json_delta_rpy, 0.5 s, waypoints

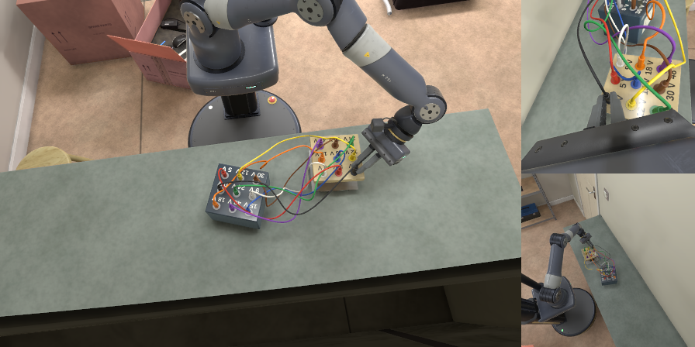R 491 353 123, 31 -60 -74, -89 -45 -1, 10. Base. Camera 809 127 968, -36 -4 -93, 9 99 -8

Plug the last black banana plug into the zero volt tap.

{"arm": {"position": {"x": -0.6, "y": -1.6, "z": -15.7}, "rotation": {"roll": 0.7, "pitch": 0.7, "yaw": 0.1}, "grip": 0.00}, "base": {"forward": 0.0, "left": 0.1, "turn_left": 0.0}}
